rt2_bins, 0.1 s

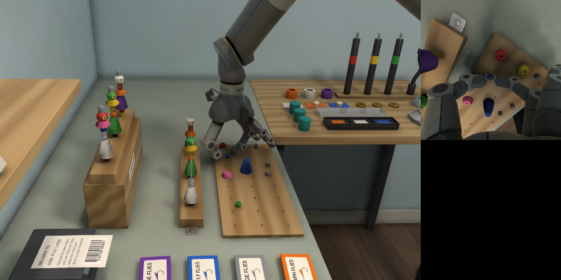R 600 -96 12, 0 0 -100, -64 -77 0, 16, tips 0 -21 158, 30 121 160, 0 18 160, -30 125 157. Camera 370 827 538, 26 -85 -45, -95 -30 2

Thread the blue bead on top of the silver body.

0 128 128 127 128 128 128 229 128 128 128 128 128 128 128 128 128 128 128 128
